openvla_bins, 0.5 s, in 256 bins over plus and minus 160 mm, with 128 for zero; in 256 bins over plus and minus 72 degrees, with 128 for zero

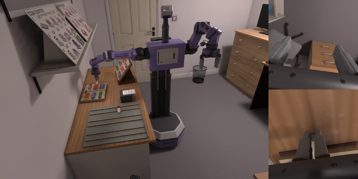R -420 -112 1911, 7 86 51, 100 -9 2, 12. L 496 -153 1120, 8 86 51, 99 -13 7, 94. Base. Camera 884, -8 -86 -51

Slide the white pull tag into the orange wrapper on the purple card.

130 142 104 128 128 128 27 128 128 128 128 128 128 255 128 128 128
